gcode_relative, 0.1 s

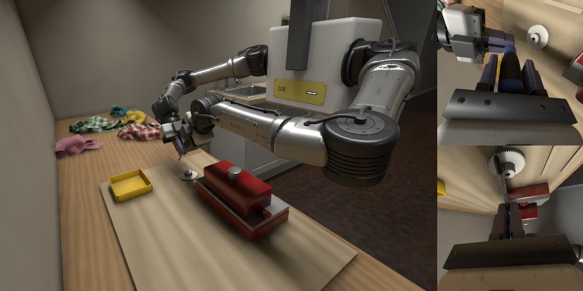R 457 -168 108, 0 67 -74, -100 0 0, 5. L 458 -103 166, 0 -70 -71, 0 71 -70, 39. Base. Camera 750 484 427, -52 -76 -40, -82 57 -3

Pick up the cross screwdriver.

T1 G91 G1 X0.0 Y0.0 Z0.0 A0.0 B0.0 C0.0 S0.0
T2 G91 G1 X-0.4 Y0.1 Z0.0 A0.0 B0.0 C0.0 S0.3
